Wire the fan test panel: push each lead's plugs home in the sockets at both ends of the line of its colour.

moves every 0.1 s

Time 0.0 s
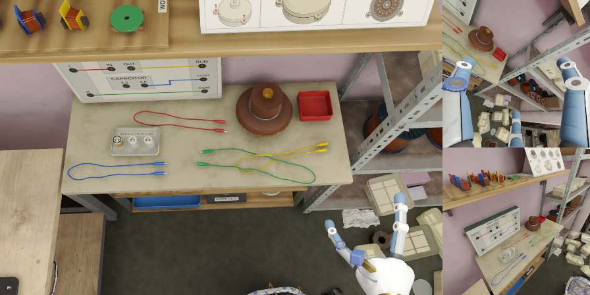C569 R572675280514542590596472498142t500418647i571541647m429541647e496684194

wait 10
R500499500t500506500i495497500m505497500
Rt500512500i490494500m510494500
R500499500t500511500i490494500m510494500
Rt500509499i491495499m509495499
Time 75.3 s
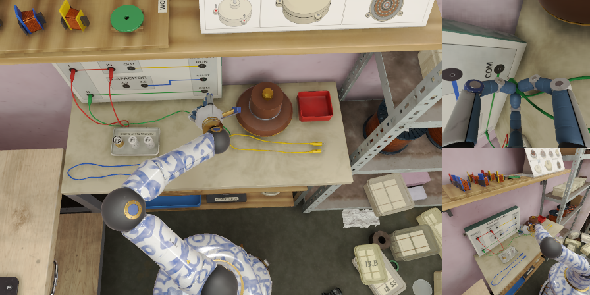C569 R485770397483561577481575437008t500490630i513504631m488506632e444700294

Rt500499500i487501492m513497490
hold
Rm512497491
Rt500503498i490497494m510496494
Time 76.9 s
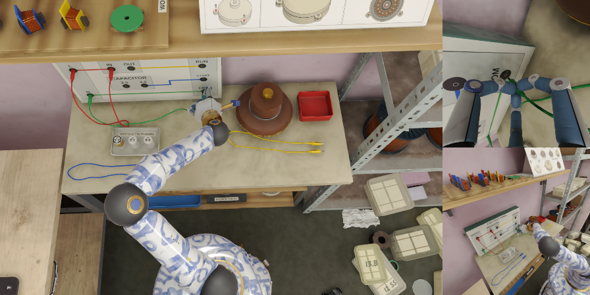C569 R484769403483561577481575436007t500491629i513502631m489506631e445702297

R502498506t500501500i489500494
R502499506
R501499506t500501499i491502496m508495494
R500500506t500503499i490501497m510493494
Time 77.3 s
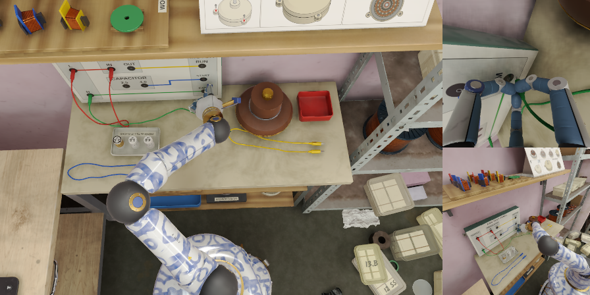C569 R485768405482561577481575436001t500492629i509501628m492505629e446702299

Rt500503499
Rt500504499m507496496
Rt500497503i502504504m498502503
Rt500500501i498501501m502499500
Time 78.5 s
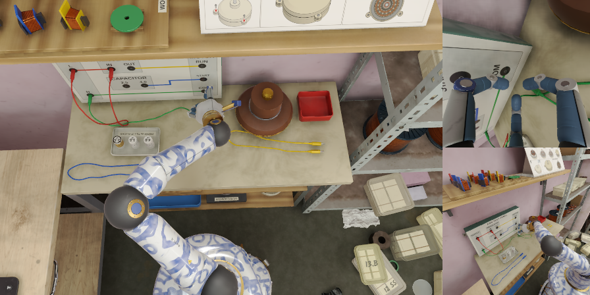C569 R485767398482565574486572432026t500478633i518510633m482511633e446699295

R501492472490491490500
R501492472489491490500
R501496473489490489500
R501501473490490489500e493500490
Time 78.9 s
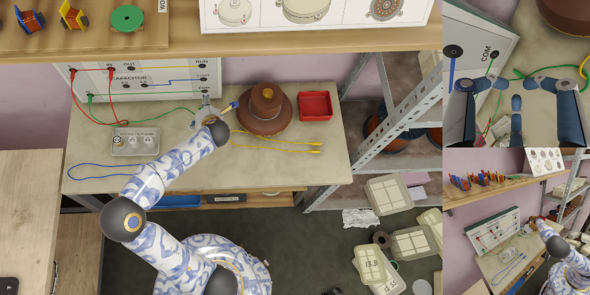C569 R486765386484578561506562422026t500478633i518510633m482511633e445694288

R500508479491491490500
R499513486492492492500
R499515494495494494500
R499513498497497497500
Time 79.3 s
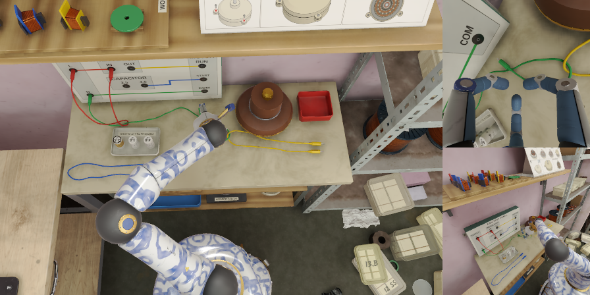C569 R485770381487584553519554418026t500478633i518510633m482511633e443696287

R500508500
hold
R500501500
hold
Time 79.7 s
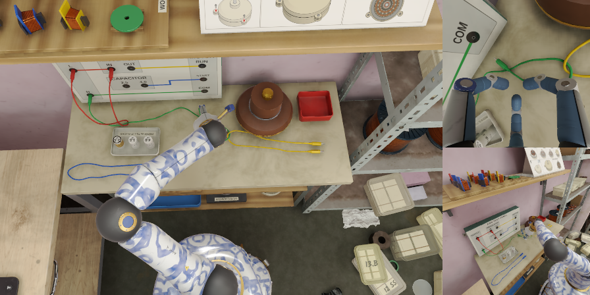C569 R485772381487585552520553418026t500478633i518510633m482511633e442697288

hold
hold
R498500508t500501500i499499499m501499499
R496500517t500503499i496497498m504497498
R494502524501499500500t500503500i499499500m501499500
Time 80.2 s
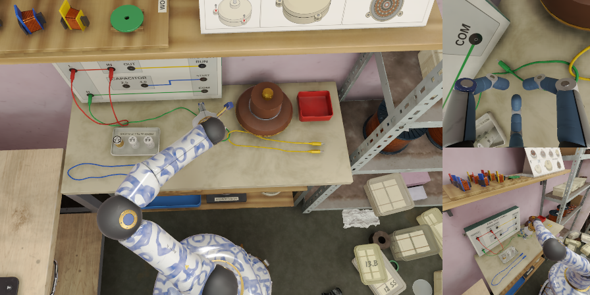C569 R484772383487585552520553418025t500479633i518510633m482510633e443698290

R493504528t500503499i496498498m503498498
R492508530t500500501i501501501m499500501
R492511527
R495508517m499501501
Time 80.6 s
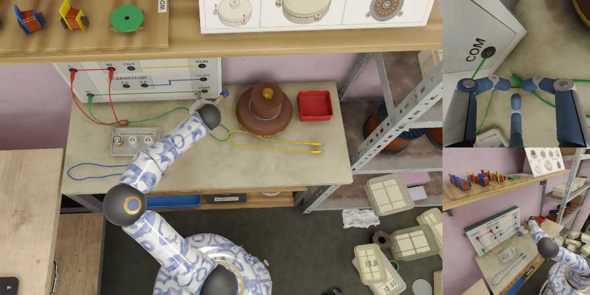C569 R481775396487585552521553418021t500481633i516509632m484509632e443704298

hold
hold
hold
R500500500
hold
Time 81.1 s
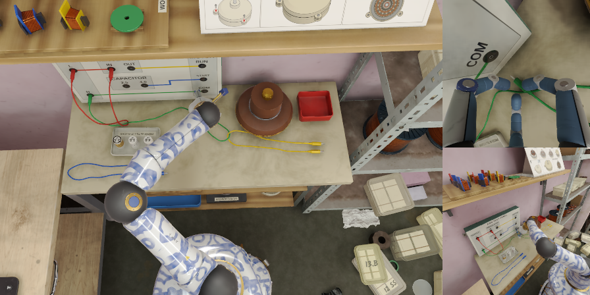C569 R481776397487584552521554418022t500481633i517510633m484510632e443705299

R500501501
R500503502
R500504503
R499504503
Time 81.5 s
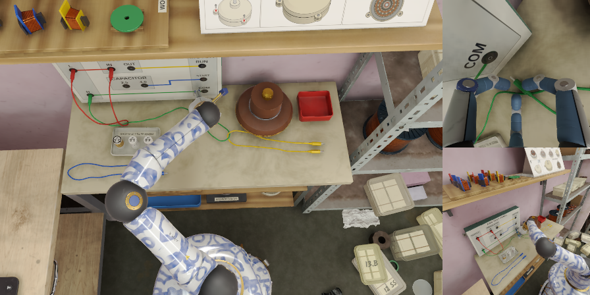C569 R481777398487584552521554418022t500481633i517510633m484510632e443705300

R499505503
R499505503
R500505502
R500505502
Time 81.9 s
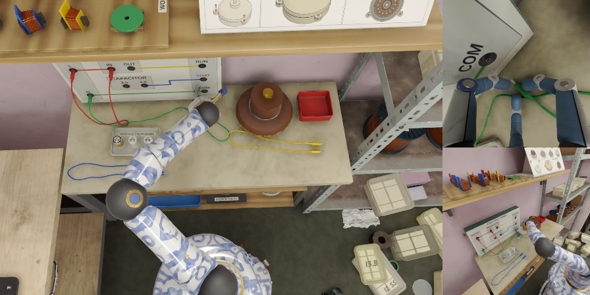C569 R480779399487584552521554418022t500481633i517510633m484510632e443707301

R500505501
R500504500
R500502497
R501501496
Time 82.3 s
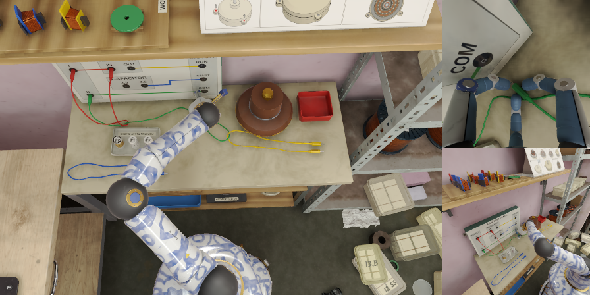C569 R480781399487584552521554418022t500481633i517509633m484509632e443707302

R501501494
R502501494i500501500
R502501494m499502502
R502501495m499503502
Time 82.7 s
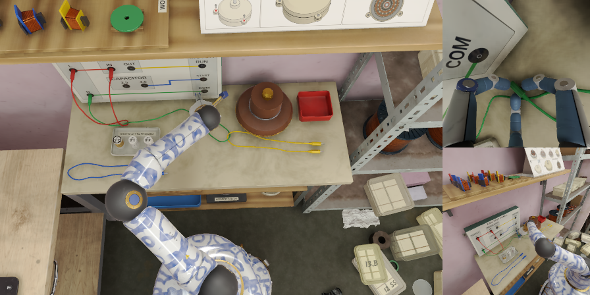C569 R481781397487584552521554419021t500481633i516509632m484508632e443706300

R501502497
R500503500
Rm499505502
Ri500502501
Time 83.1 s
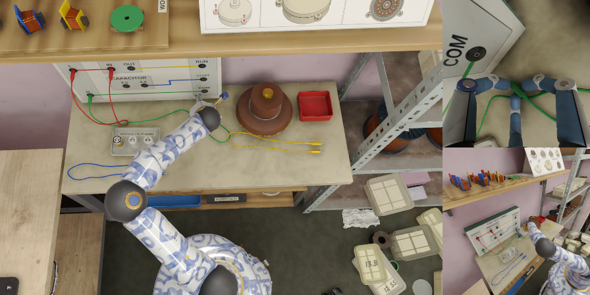C569 R481781396487584552521554418021t500481633i516509632m484507632e443706300

hold
Rm499506502
Ri500502501
Rm499507502
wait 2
R500502498t500505500i497499501m503501502
R500501497t500506500i496498501m504500501
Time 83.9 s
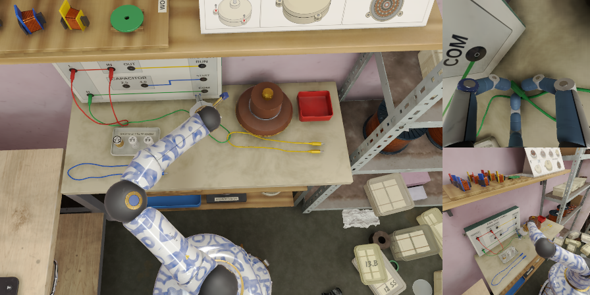C569 R481781396487584552521554418018t500483633i515508633m485507632e443706300

R501503497i496498500m504499500
R501504498t500500499i495498500m505499500
R501505498t500500499i499499499m502501499
Rt500504498i496498497m506499497
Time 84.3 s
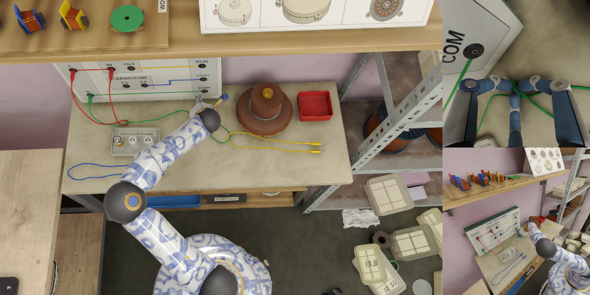C569 R481781395487584553521554419013t500484632i512505632m487504632e443705299

Rm505500497
hold
hold
hold
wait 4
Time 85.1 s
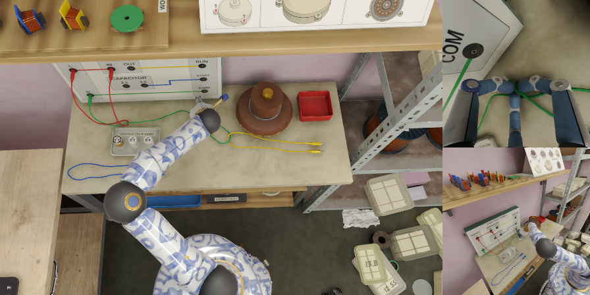C569 R481781395487584553521554419010t500487630i512505632m487504632e443705299

hold
hold
hold
hold
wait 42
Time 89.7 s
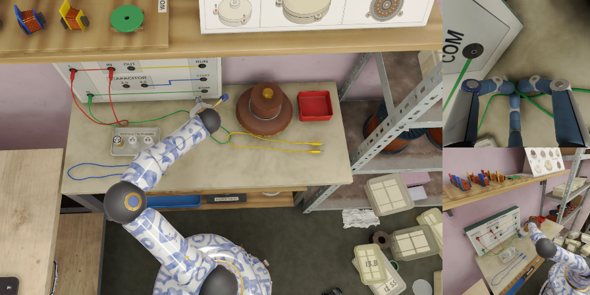C569 R481781395487584553521554419010t500488630i512505632m487504632e443705299

hold
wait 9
R500493499501501501500
R501483498503503503500
R501478497506507507500t500501500i495499497m505500497
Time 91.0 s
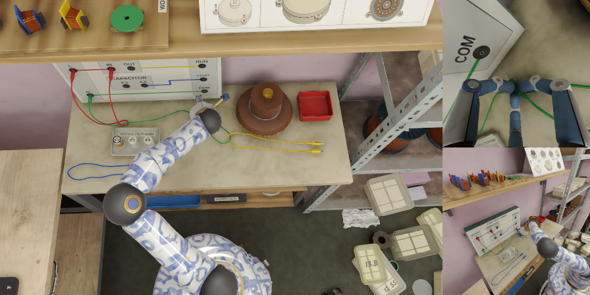C569 R481778395486583554518556419010t500488631i512506632m487505632e443703298

R501481496508510510500i494498497m506499497
R502484495509511511500t500502499i494498496m507499496e501488485
R503485493510511511500i493497496m507498496
R503486491510510511500t500503499i492497495m508498495
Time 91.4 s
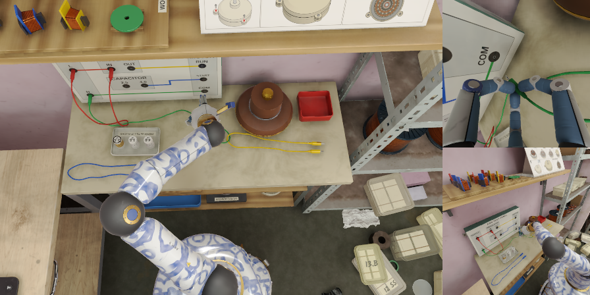C569 R482769393483571568495569428009t500489630i512505632m487505632e444698291

R505488491510509511500i491496494m509497495
R506495500508507508500m510497494
R507502511506505505500t500502499i489496492m511497493
R504505515
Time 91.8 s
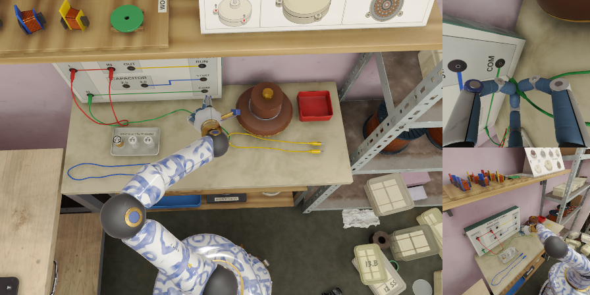C569 R485768394483561577481575436007t500491629i512505632m488504632e445696290

R502505513501501501500i488496492
R500502507t500501500
Rm511497492
hold
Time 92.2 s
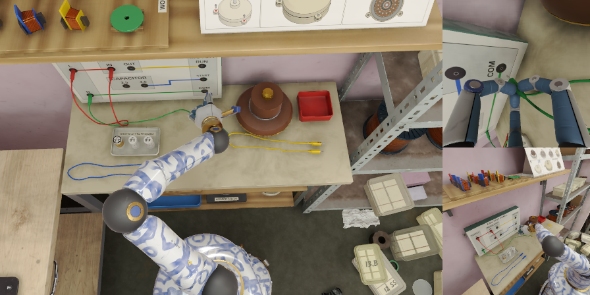C569 R485768397483561577481575437007t500491629i512505632m488504632e445698293

Ri488497491m512497492
Rt500500501
Rm512498492
hold
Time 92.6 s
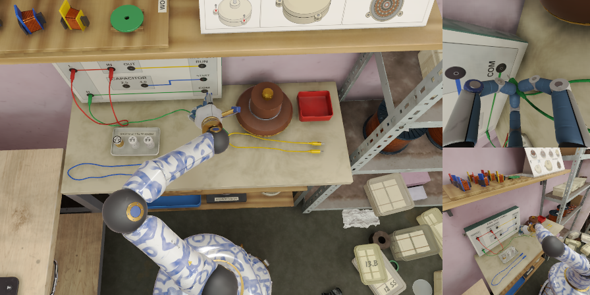C569 R485768397483561577481575437007t500491629i512505632m488504632e445698293

hold
hold
Ri487497491
R500500503499499500500
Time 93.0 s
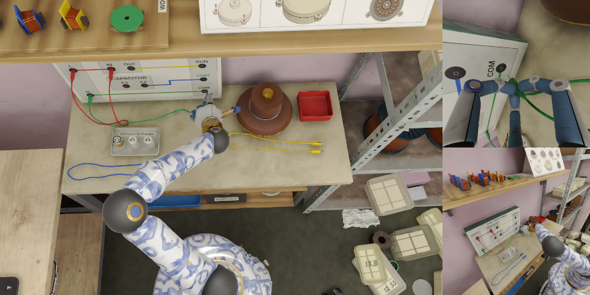C569 R485768397483561577481575437007t500491629i512506632m488504632e445698293

R499500507498498500500
R499499511497497500500m513498492
R499499512497496500500i488496491
R500499509498497500500t500500501
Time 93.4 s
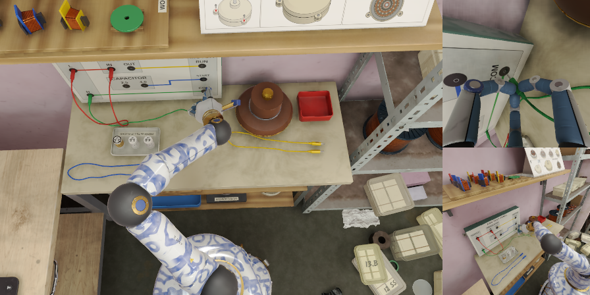C569 R484768401480564574483573433008t500491629i512506632m488504632e448698296

R500500504499498500500
Rm513499491
Ri487496490
hold
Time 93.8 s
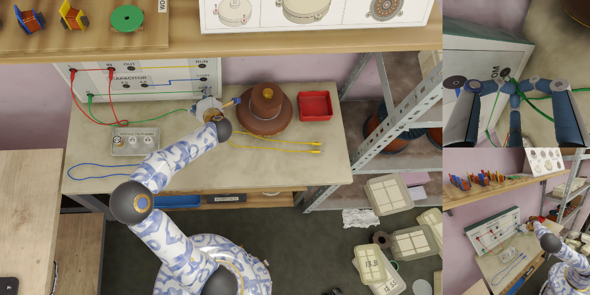C569 R484769402479565573485572432008t500490630i512506632m488505632e448699297

hold
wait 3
R500498501
R500498502
R500498503
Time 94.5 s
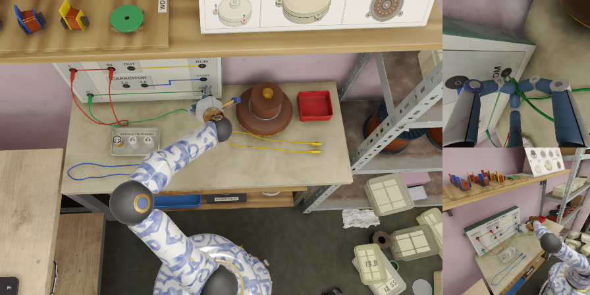C569 R484768402479565573485572432008t500490630i512506632m488505632e448699297

R500500503
R501500504t500500501
R501499505
R501498506
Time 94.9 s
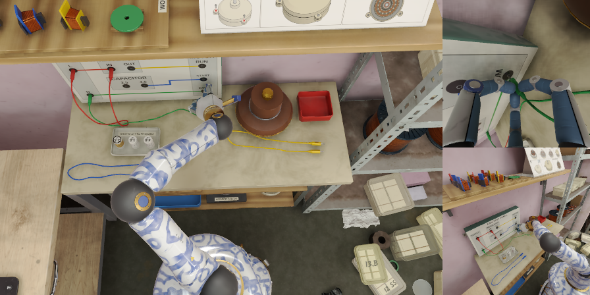C569 R484768404479565573485572432008t500490631i512506632m488505632e449699299

R502498506
R502499506t500501500
R501500506
Ri488496491
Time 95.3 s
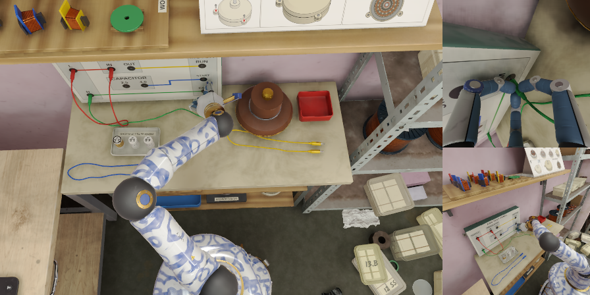C569 R485768405479565573485572432008t500490631i511507632m488506632e449700300

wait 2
R500500501
Ri488496492
R500500501
hold
R500500500
hold
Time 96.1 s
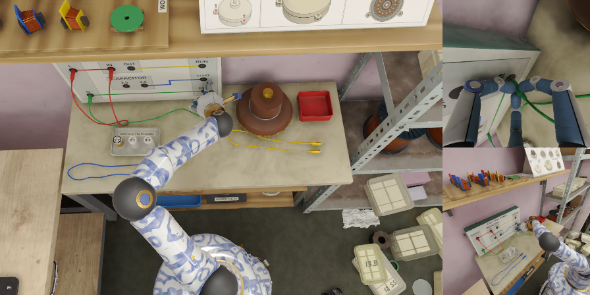C569 R485768405479565573485572432009t500490631i512507632m488506632e449700300

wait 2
Ri491497494m509498494
Ri497499499m503499499
Rt500499500i501500500m499500500
Rt500498500i501501500m499501500
Rt500497500i502501500m498501500
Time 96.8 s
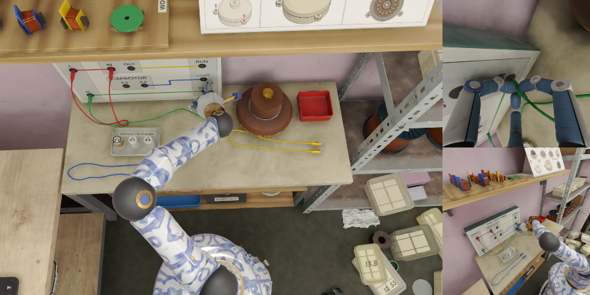C569 R485768405479565573485572432010t500489631i513507632m487507632e449700300

Rt500497500i502501500m498501500
hold
Rm500501500
R500500500501500499500i499500500m501500500
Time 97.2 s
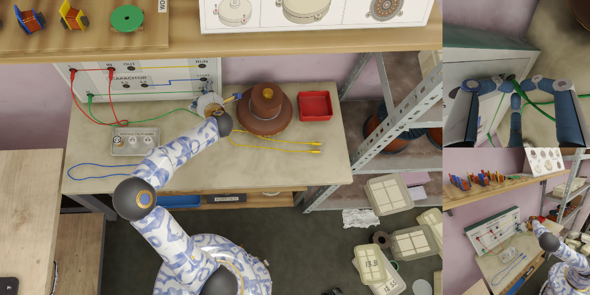C569 R485768405479564573485572432014t500487630i514508632m485508632e449700300

R499500499506501495500i499500500
R499501496512503491500
R499503493514504489500t500498501
R500503492515503489500
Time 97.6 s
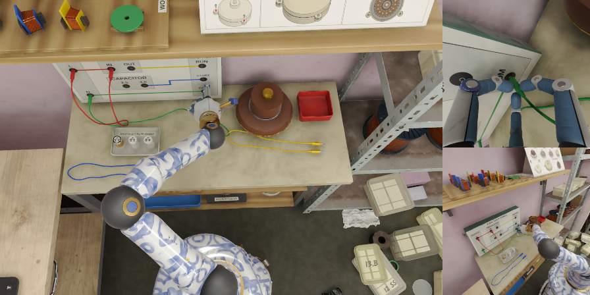C569 R485768404489554583492583445014t500486631i514508632m486508632e443703296

R501503493515503489500
R501502493514503490500i501500500
R500500496509502494500t500499501m499501501
hold
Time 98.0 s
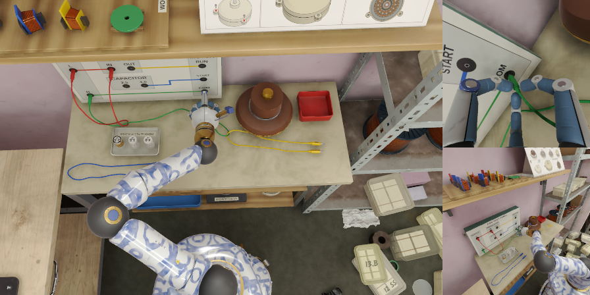C569 R485768402497541591501591459016t500485632i514508632m486508632e431713292

Rt500498501i500501501
hold
Rt500503501i497499501m503498500
Rt500505500i496497500m505497500
Rt500505500i495497500
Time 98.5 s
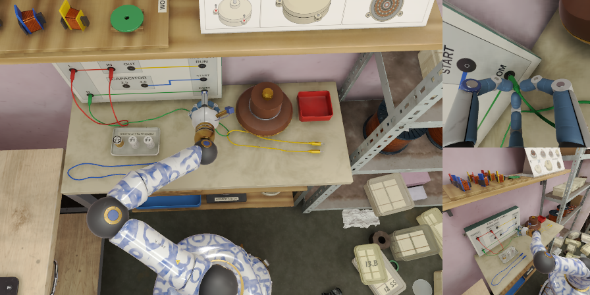C569 R485768402497541591501591459012t500486633i512507633m488507633e431714292

Rt500501499i498498498m502499498
Rt500505497i493496495m507496495
Rt500508494i488493491m511494491
Rt500510493i486492489m514492489
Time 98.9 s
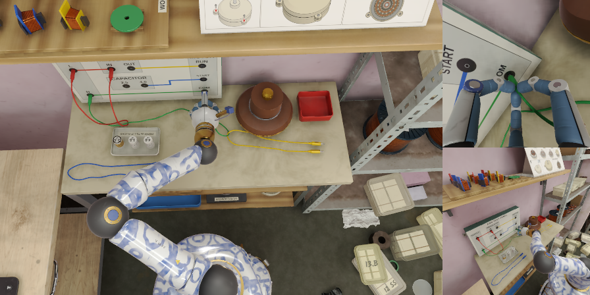C569 R485768402497541591501591459005t500489632i509505631m491505631e431714292

Rt500511493i486493489
Rt500510494
R500501503t500508496i487494490m513493490
R500500506t500506497i488494491m512494491
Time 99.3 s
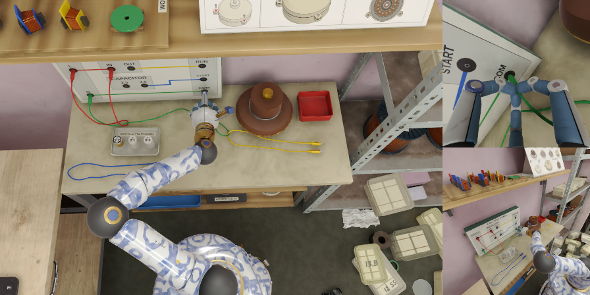C569 R485768402497541591501591459003t500492630i509505632m491505632e431714292

R500500508i489494492m511494492
R500500509t500504498i490495493m510495493
R500501510i491495494m509495494
R500501511t500503499i492495494m509495495
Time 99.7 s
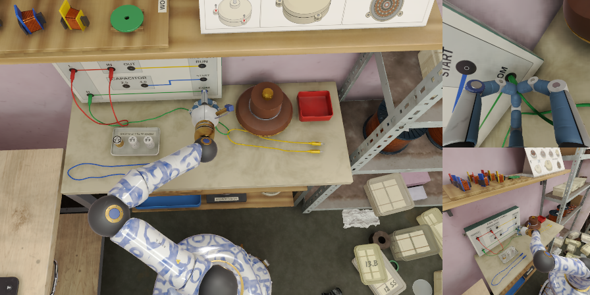C569 R485768404497541591501591459003t500492629i509505632m491505631e432714293

R500500513m508495495
R500501514t500503499i491495494m509494495
R500501514t500500501i495496497m506496498
R500501512t500499502i496496499m505496499
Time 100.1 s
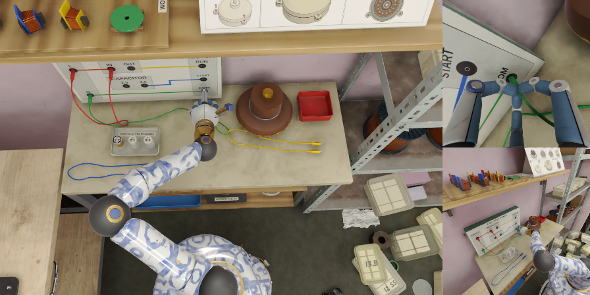C569 R485768404497541591501591459004t500494628i509507630m490507630e432714294

R500501506m505496500
R501502500
R501501500t500499502
hold
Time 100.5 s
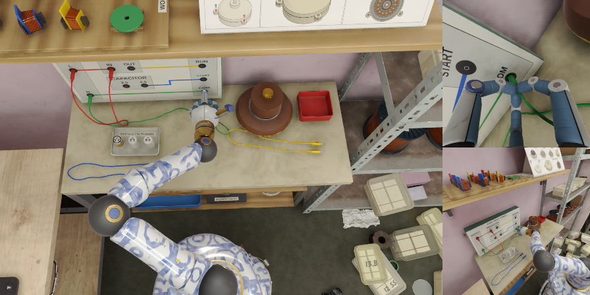C569 R485768404497541591501591459003t500492630i509505632m490505631e432714293

hold
hold
R501501502t500499501i497499498m503498498
R501500499t500493502i503502500m498501500
R501499492t500488503i508505501m493505501
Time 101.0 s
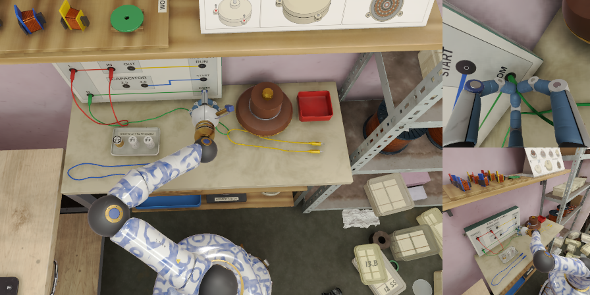C569 R485768403497541591501591459005t500491630i509505632m490505632e432714293

R501495483t500488503i509506501m492506501
R501487473500500499500t500492501m493505501
R501478466t500497500e498480468
R501471467e502475464
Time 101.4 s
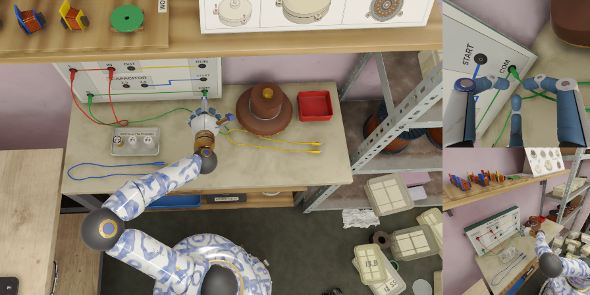C569 R485763393498540591501591460026t500479633i518510633m482511633e430708284

R501468471e506472463
R501472479e508476469
R501479486e507483477
R501488493e504491487
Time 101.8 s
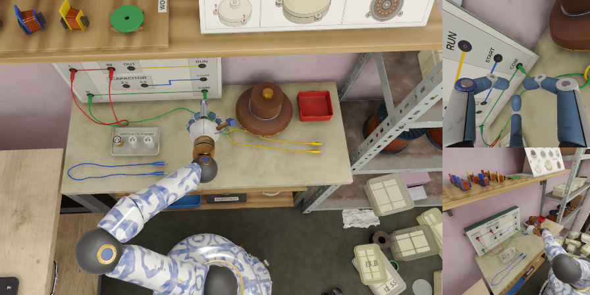C569 R486752384498541591501591459027t500479633i518511633m481511633e433699272

Re502497495
hold
hold
hold
R498498500500500501500
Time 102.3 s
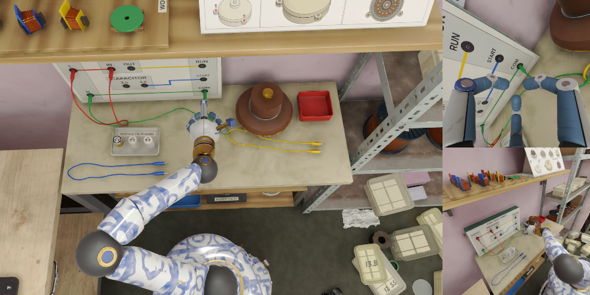C569 R486751383498541591501591459027t500479633i518511633m481511633e434698270

R495494501501501502500
R490488503501502504500e505491488
R484482504502503507500e511485482
R480476504503503510500e516479476
